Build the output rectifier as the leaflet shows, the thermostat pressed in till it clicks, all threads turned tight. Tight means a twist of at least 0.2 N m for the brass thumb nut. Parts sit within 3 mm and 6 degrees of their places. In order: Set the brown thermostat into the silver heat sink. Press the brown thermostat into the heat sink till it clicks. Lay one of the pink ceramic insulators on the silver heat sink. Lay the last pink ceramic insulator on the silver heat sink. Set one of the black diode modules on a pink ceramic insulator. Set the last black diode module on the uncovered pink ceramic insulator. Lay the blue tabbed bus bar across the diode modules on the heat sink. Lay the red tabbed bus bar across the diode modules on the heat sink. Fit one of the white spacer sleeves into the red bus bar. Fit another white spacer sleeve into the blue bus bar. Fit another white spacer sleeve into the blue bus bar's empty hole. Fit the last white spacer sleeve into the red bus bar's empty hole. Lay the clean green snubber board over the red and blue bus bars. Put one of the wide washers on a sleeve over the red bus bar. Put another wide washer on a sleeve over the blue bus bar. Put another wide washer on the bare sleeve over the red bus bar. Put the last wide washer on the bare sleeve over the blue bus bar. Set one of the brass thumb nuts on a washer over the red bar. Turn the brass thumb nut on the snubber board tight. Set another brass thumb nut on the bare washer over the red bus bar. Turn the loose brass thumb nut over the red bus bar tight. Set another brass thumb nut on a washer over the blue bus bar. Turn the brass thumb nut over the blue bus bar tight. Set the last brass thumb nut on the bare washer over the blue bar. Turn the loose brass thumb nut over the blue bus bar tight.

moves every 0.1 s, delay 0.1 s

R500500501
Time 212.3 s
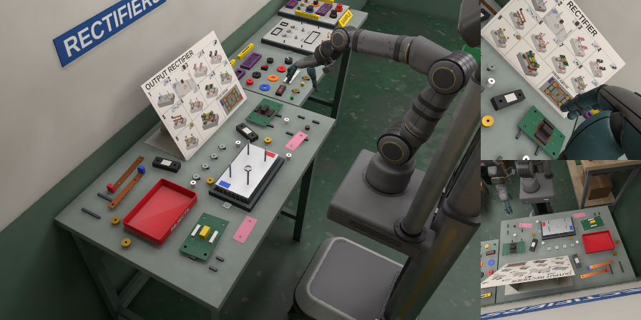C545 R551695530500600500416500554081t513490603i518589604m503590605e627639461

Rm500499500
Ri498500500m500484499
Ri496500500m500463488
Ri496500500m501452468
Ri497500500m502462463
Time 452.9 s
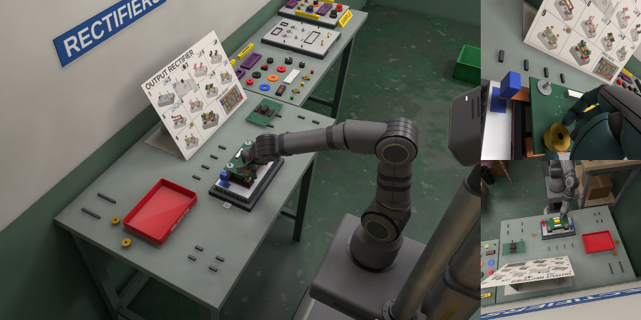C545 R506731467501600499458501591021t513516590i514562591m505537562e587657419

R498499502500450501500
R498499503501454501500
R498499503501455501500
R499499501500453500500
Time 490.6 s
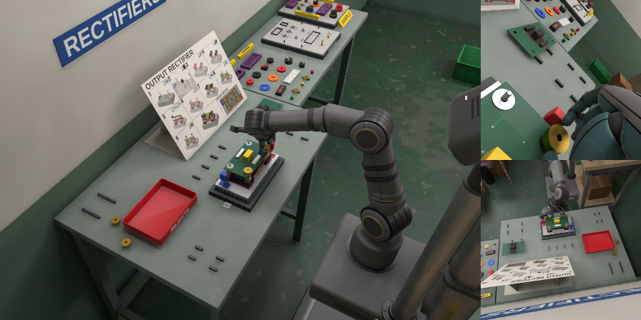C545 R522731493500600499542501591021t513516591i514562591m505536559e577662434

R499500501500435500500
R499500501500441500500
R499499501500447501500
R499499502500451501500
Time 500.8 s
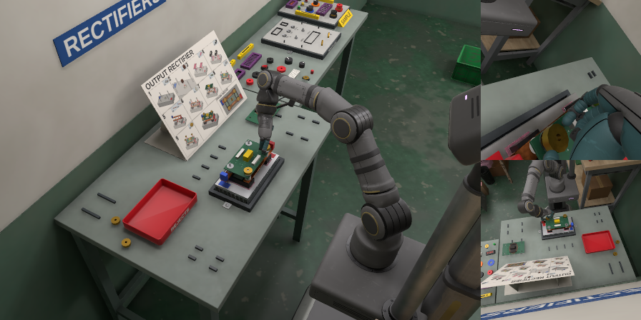C545 R521731493500600504489504401020t513517590i514562591m505537562e572678458

R501501499505435501500
R501500499502456500500
hold
R500499500501494500500
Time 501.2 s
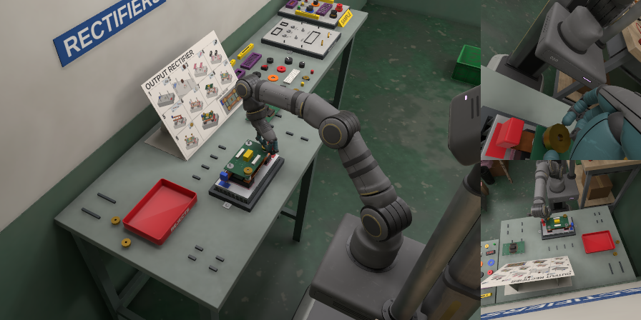C545 R521732492493599509560511421020t513517590i514562591m505537562e565680457

hold
hold
Rt501504500i500496500
R500501501500501500500t501505500i501495500
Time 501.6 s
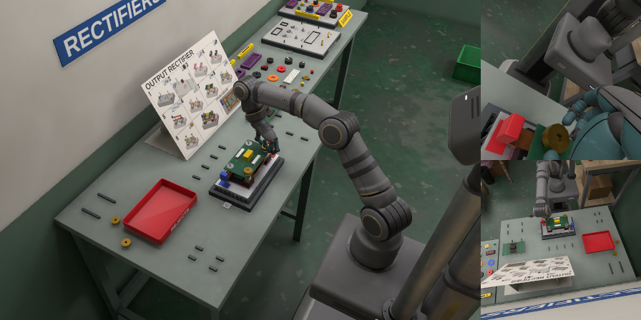C545 R521732492492599509564512424020t513517590i514562591m505537562e565680456

R500501501500502500500
R499501501500504500500t500502500i500495500
R499501500500512500500t500497500i500496500
R500501500499523500500i500498500
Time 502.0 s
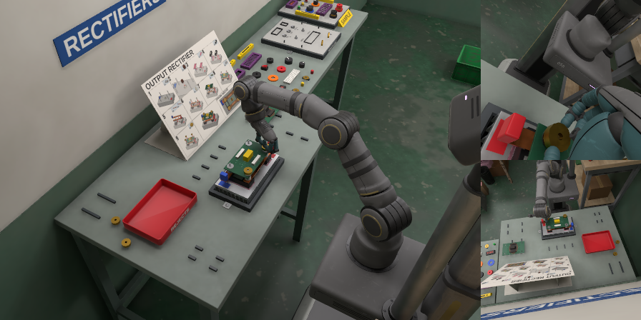C545 R521732492493599509563512423014t514521590i514557591m505537562e565680456

R499500501497541499500t500501499i500498499
R499500502494557498500t501506498i501495497m500500497
R499500502492568499500t501510497i502492496
R499499502491572500500
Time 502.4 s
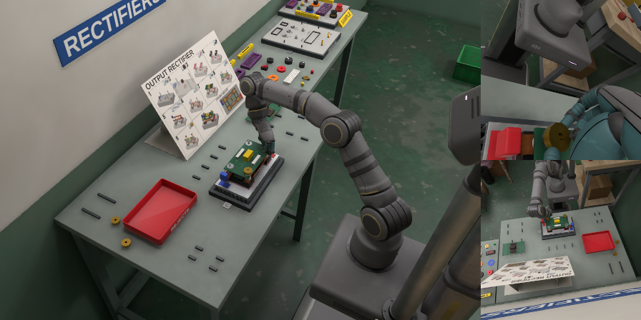C545 R521732492497600509527509404014t514520590i514556591m505537562e567681458

R500498502493574502500t501508498i501491497m500500497
R500498501496574502500
R500498501498574502500m500500497
R500499501499574501500m500500497
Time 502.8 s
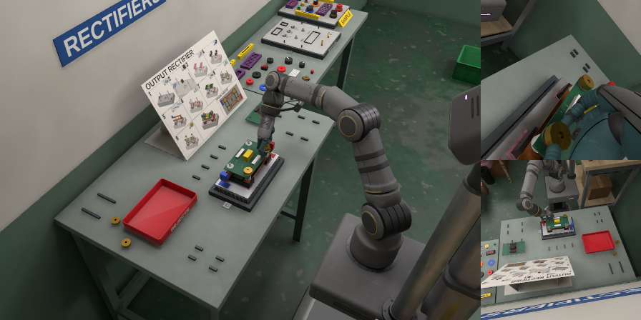C545 R521732493501600501444501417011t514522589i514555591m505537558e578672454

R500499500500574501500
R501499500500574500500
R501499500500569500500m500500498
R501499500500563500500
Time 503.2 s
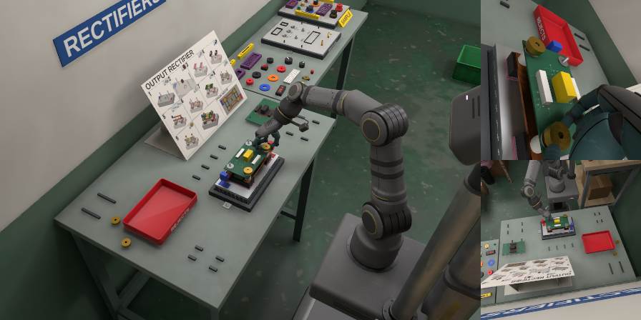C545 R521732493501600500400501490011t515522590i514555592m505537555e586660437

R501500500501556500500
R500500499501550500500
R500499499501545501500
R499499499501543501500
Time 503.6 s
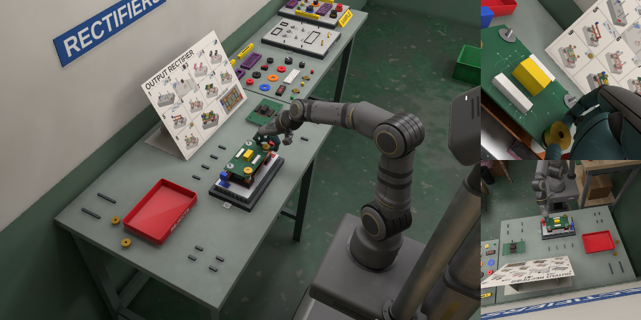C545 R522732493501600499418502557011t515523590i514556592m505537553e590657424

R499500499501543500500
R499499500501545500500
R500499500501548500500
R500499500501555500500
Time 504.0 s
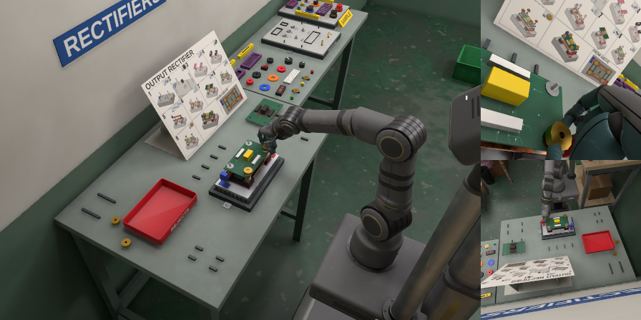C545 R522732493500600498457502590011t514523590i514556592m505537553e589657422

R500499500501564499500
R499499500501570499500
R499499500501574498500t500506498i502490495m500501499
R499499500501574499500
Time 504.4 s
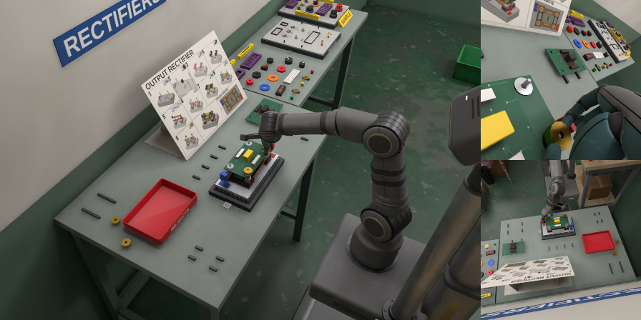C545 R522732492499600498526502597011t514523590i514556592m505537553e581659429

R500499500500575499500
R500499500499574501500
R500499500498574503500
R500500500499574506500
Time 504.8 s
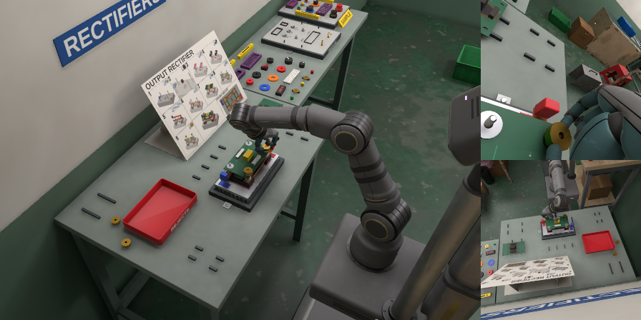C545 R521732492497600500591503542011t513523590i515555592m505538552e566669440

R500500499500572507500
R500499500500554506500
R500499500500530503500
hold
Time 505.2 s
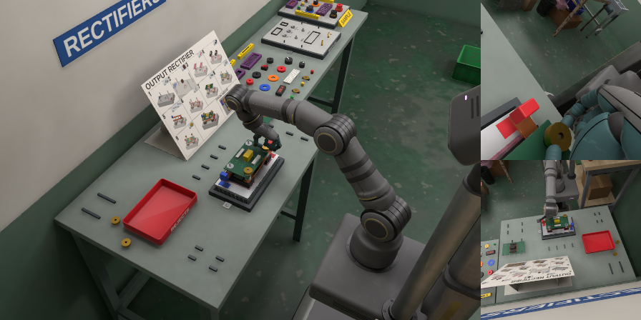C545 R521732492491599505592511462011t513522590i515555591m505538552e560677448

R500499500
hold
hold
R500499500499498500500i501492497
R500499500499495500500t501503499i501497499
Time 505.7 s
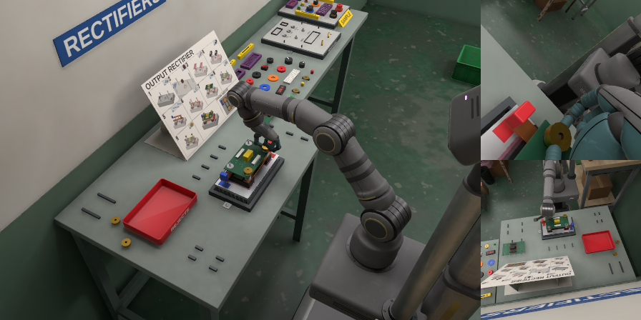C545 R521732492490599506588511453011t513522591i515555591m505538552e560678449

R501498500499483498500t500499500i500501500e502497498
R501498500499470497500
R501497500499453494500t499498500i500501500
R501497500500440492500t499498500i500502500
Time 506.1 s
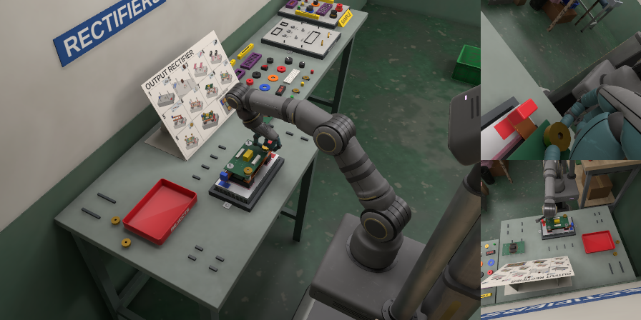C545 R521732492491600503594509469013t514521591i515556591m505538552e561677448

R501497500501431492500t498495500i499505499m500500501
R501498501502428494500t499495500i499506500m500499504
R501498502501427497500t500497499m500498506
R500499501501427499500i500502500m500499507
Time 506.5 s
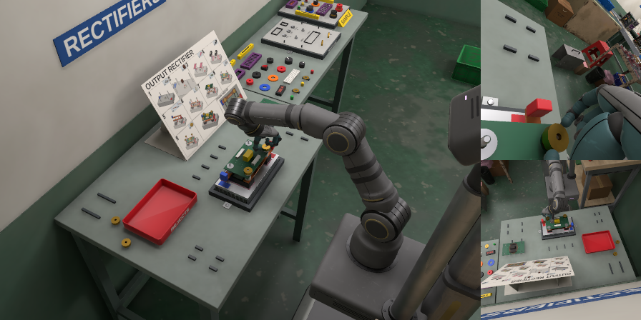C545 R521732492498600499595502532018t513518591i514560591m505538553e565669440

R501499501500427500500m500500505
R500500500500427500500m500501504
R500500501500431500500
R499500501500435500500m500500502
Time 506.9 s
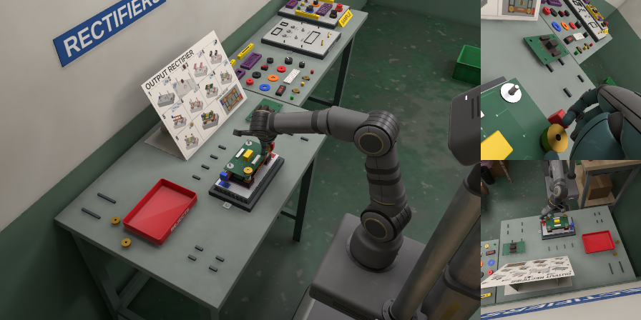C545 R522731493500600499527501596021t513516590i514563591m505536560e581659428

R499500501500442500500t501501500
R499499502500448501500
R499499502501454501500
R499499503501456501500
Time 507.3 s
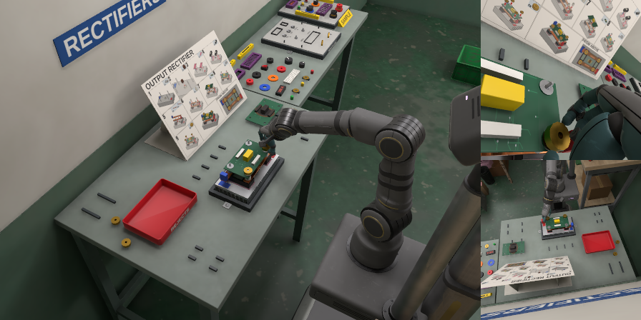C545 R522732492501600499457502590021t513516590i514563591m505536562e590657422

R499500502501456500500
R499500502500455500500
R498499501500452501500
R497499500500444501500
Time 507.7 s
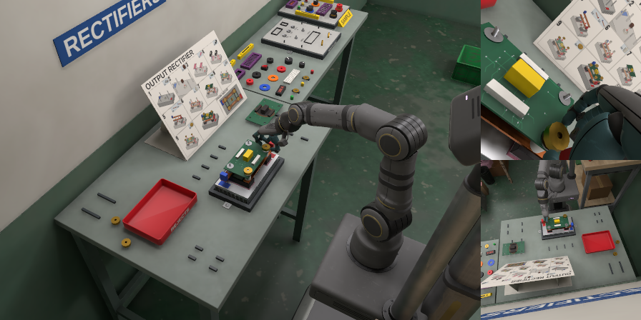C545 R522732493502600500418501557020t514517590i514563591m505536562e590657423

R497499500500436501500
R498499500500430501500e484518551
R498499500500427501500
R499500500499426501500
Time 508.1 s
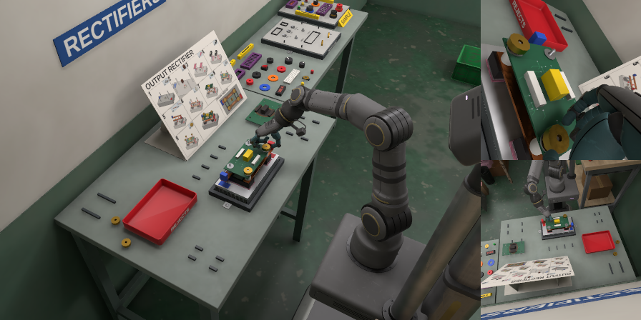C545 R521731493501600501401501490020t514517590i514563591m505536562e585660435

R500500499499426500500
R501501499501427499500
R501500499503428499500
R501500499506428499500
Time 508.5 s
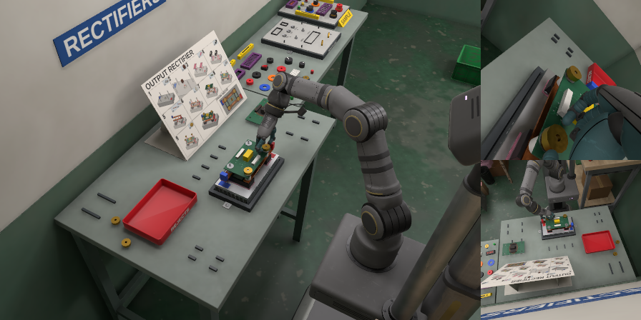C545 R521731493500600501445501417020t514517590i514563591m505536562e578671453

R500501498508428499500
R500501498508428500500
R500501499506432501500
R501500499503452501500
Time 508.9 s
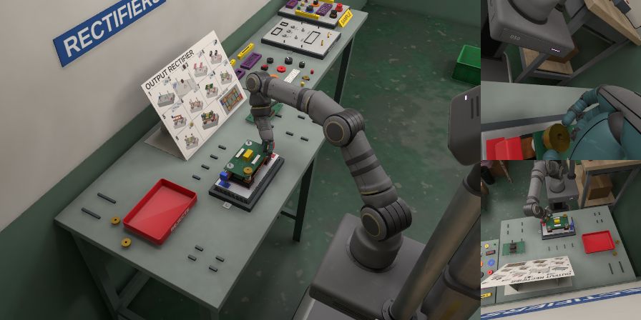C545 R521732492496600508526509404020t514517590i514563591m505536562e568680458

R501500500501474500500
hold
hold
hold
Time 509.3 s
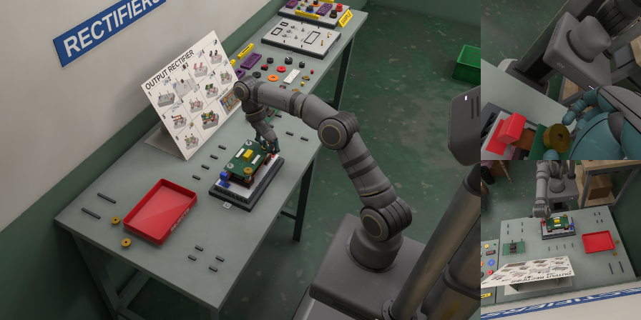C545 R521732492492599508564511424020t514517590i514563591m505536562e565681456

R500499500501501500500t500502500i500498500
Rt500505500i500496500
R499500500500502500500
R499500500500504500500i500496500
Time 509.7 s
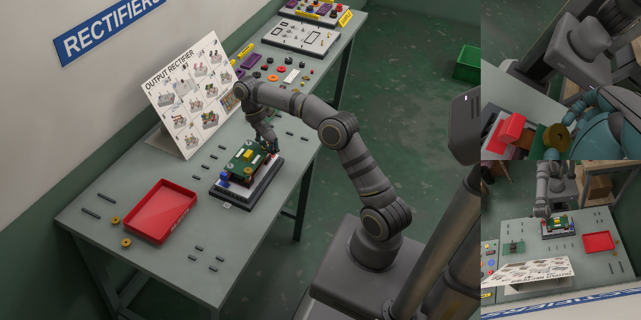C545 R521732492492599509564512424017t514519590i514560591m505536562e565680456

R499500500500512500500t500497500i501496500
R500500500500523500500i501496500
R500500500497541499500i501496500
R500500501494557498500t500499500i499500500
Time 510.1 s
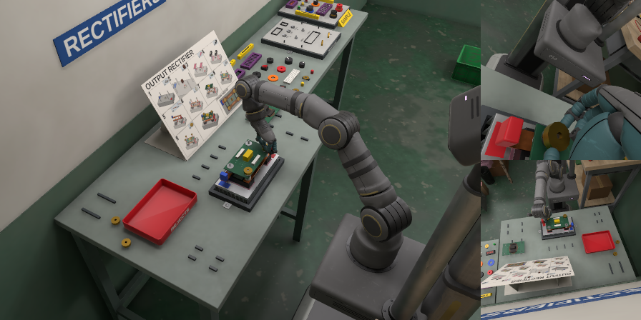C545 R520732492494599510550511414016t514518590i515556591m505536562e565681457

R499500502492567499500t501508498i501494497m500500499
R499499502492571500500t501516496i502488494m500500497
R499499502494573501500t502520493i503483491
R500498502496573501500m500500497
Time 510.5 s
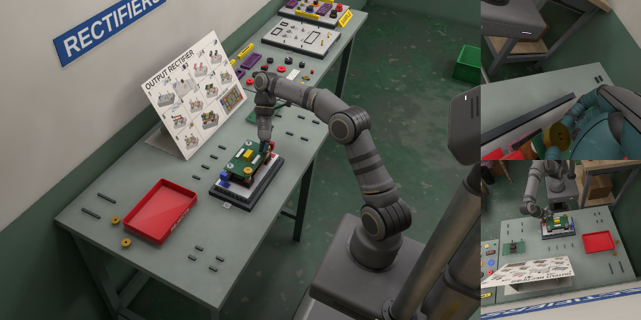C545 R520733492500600504486504401013t513520590i515554590m505536561e572678458

R501499501498574501500t504519492i502482490m500500497
R502499501499573501500t506519492
R502499500500574501500t506519491i498482489m500500497
R502500500500573500500
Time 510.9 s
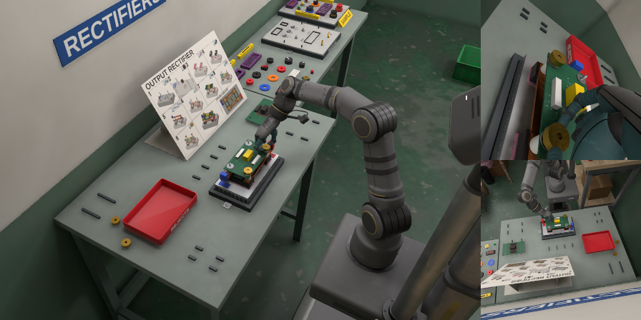C545 R520732493501600500410501457011t512522591i517554592m505537557e582665447

R502500500500570500500
R502501499500567500500i502481488m500500498
R501501499501560500500
R501501498501552500500
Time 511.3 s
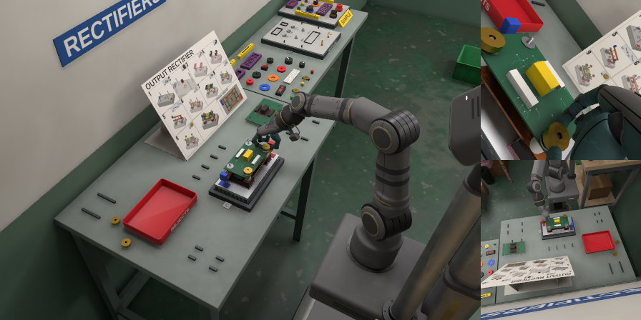C545 R521732493501600499407501538011t512522591i516555592m505537555e588658429

R500501498501545500500t505519490m500501498
R500501498500543500500
R500501498500543500500
R499501499501544500500
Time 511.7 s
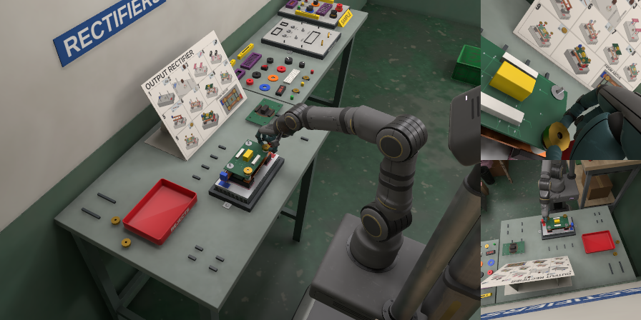C545 R522732493500600498442502581012t513522591i515555592m505538553e590657422

R499500499502547499500
R499500499501556499500
R499500499501564499500
R499500499501569499500
